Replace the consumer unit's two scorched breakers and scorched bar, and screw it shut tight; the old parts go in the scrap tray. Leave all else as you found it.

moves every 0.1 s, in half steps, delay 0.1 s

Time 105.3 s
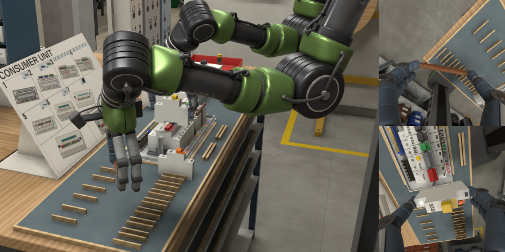C524 R491616537500600499591499458088t500450647i512549647m488560646e582579573 L471610442500600499462501593089t500555646i512454646m488445647e556573457

R523502647
R520506629
R513514594
R508520556
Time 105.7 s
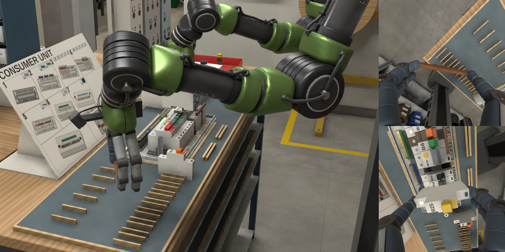C524 R494616559501600499591499458088t500450647i512549647m488560646e590580578 L471610442500600499462501593089t500555646i512454646m488445647e556573457

R504516526
hold
hold
hold
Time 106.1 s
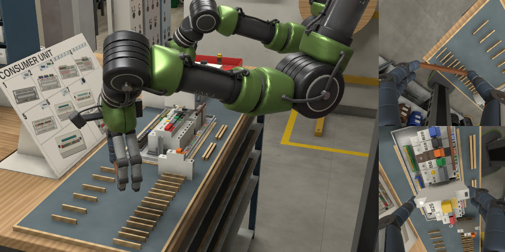C524 R495619566501600499591499458088t500450647i512549647m488560646e593580580 L471610442500600499462501593089t500555646i512454646m488445647e556573457

hold
hold
R502506501
R500512502
R500520502
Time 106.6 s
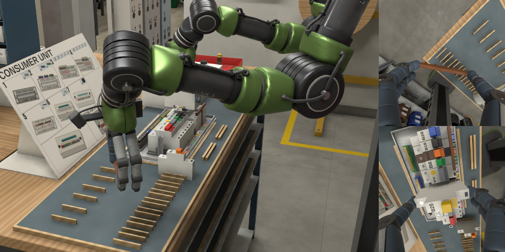C524 R495620566500600499591499458088t500450647i512549647m488560646e594580580 L471610442500600499462501593089t500555646i512454646m488445647e556573457

R502526501
R502534501
R502540501
R502544501
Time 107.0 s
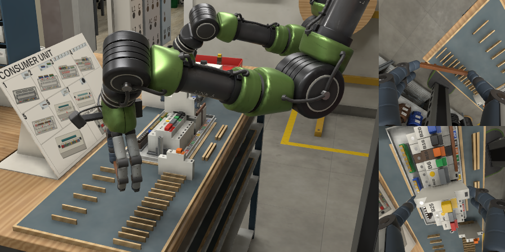C524 R495625567501600499591499458088t500450647i512549647m488560646e594580580 L471610442500600499462501593089t500555646i512454646m488445647e556573457

R502548501
R502550500
R502550501
R502540501
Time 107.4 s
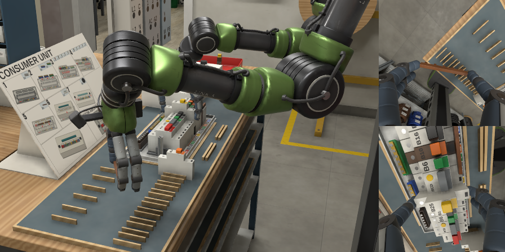C524 R495634566501600499591499458088t500450647i512549647m488560646e595580580 L471610442500600499462501593089t500555646i512454646m488445647e556573457

R502530501
R502522501
R502520501500500500500
R502520501
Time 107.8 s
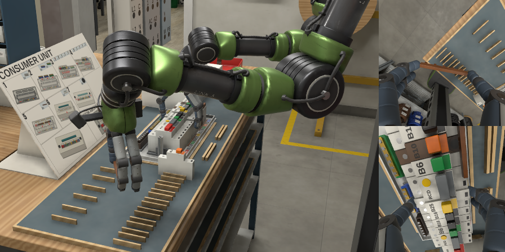C524 R495640566501600499591499458088t500450647i512549647m488560646e595580580 L471610442500600499462501593089t500555646i512454646m488445647e556573457

R502518501
R504522501
R504524501
hold
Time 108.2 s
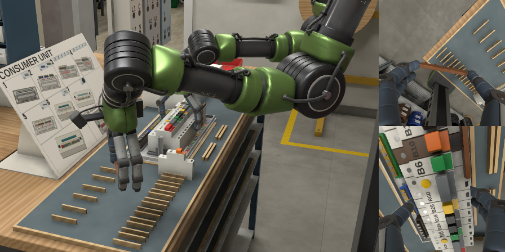C524 R495641566500600500591500458087t500451646i512551647m488560646e594580580 L471610442500600499462501593089t500555646i512454646m488445647e556573457

hold
R506514500
R506506500
R506498500
R506494500
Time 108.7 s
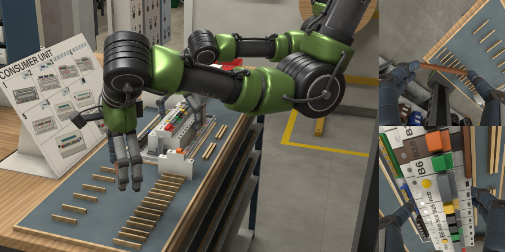C524 R494641566500600500591500458087t500452646i512551647m488560646e594580580 L471611442500600499462501593089t500555646i512454646m488445647e556573457

R506494500
hold
hold
R504494501t500496499i500467496 L511498518500502500500
